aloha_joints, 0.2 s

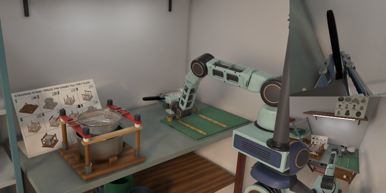R joints -8 79 -15 78 17 -61 -85, 843 -71 931, 98 -18 -4, 4 4 100, 22. Torso joints 425. Base. Camera -587 1080 1551, 77 -56 -32, -58 -81 1
[-0.143, 1.376, -0.264, 1.354, 0.293, -1.063, -1.488, 0.16, 0.425, 0.000, 0.000, 0.000]

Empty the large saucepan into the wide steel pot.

[-0.182, 1.372, -0.324, 1.370, 0.313, -1.058, -1.608, 0.00, 0.425, 0.000, 0.000, 0.000]
